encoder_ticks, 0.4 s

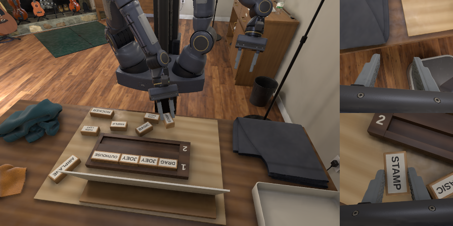R joints -41 47 2 121 66 -26 122, 409 78 87, 53 24 -82, 42 -91 0, 35. L joints 76 -27 6 134 33 57 75, 227 371 230, 50 -13 -86, -26 -97 0, 50. Torso joints 498. Base. Camera 972 143 629, -73 -7 -68, -12 99 2
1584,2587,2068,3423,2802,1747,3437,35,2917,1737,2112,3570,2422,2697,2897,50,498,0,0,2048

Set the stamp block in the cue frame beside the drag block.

1711,2579,2083,3378,2587,1896,3352,25,2917,1737,2113,3571,2422,2696,2897,50,498,0,0,2048
